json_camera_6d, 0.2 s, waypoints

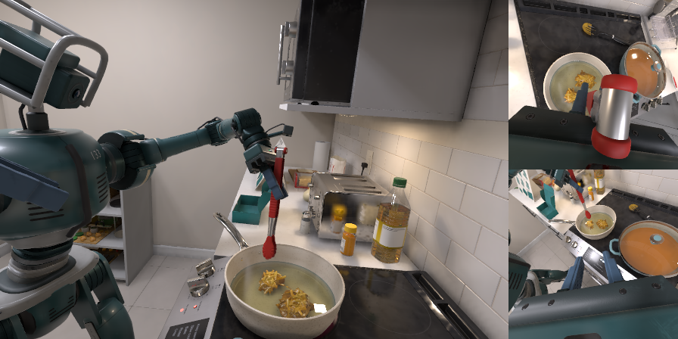R -216 23 272, 51 49 71, 73 20 -66, 36. L 63 58 628, 39 88 -27, -47 -6 -88, 19. Base. Camera 470, 6 -97 -24
{"right": {"position": [-0.216, 0.023, 0.272], "rotation": [0.462, -0.849, 0.256, 0.728, 0.198, -0.657], "gripper": 0.036}, "left": {"position": [0.063, 0.058, 0.628], "rotation": [0.790, -0.475, -0.387, -0.469, -0.062, -0.881], "gripper": 0.019}, "base": [0.000, 0.000, 0.000]}

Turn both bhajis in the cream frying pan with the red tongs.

{"right": {"position": [-0.216, 0.023, 0.272], "rotation": [0.462, -0.849, 0.256, 0.728, 0.198, -0.656], "gripper": 0.036}, "left": {"position": [0.100, 0.078, 0.652], "rotation": [0.834, -0.464, -0.299, -0.435, -0.219, -0.874], "gripper": 0.034}, "base": [0.000, 0.000, 0.000]}
